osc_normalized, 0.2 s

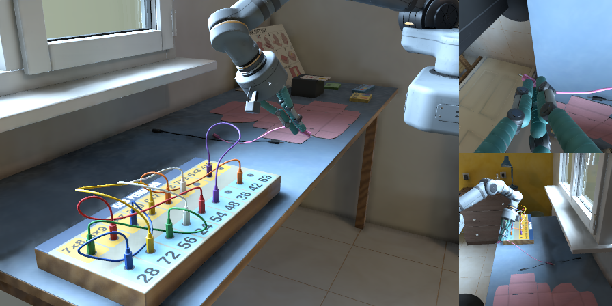R 400 63 121, -35 -53 -77, 61 50 -62, 7. Camera 58 1030 430, 45 -82 -35, -88 -48 0

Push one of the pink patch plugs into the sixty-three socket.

[-0.058, 0.266, 0.083, -0.176, -0.425, -0.044, 1.00]
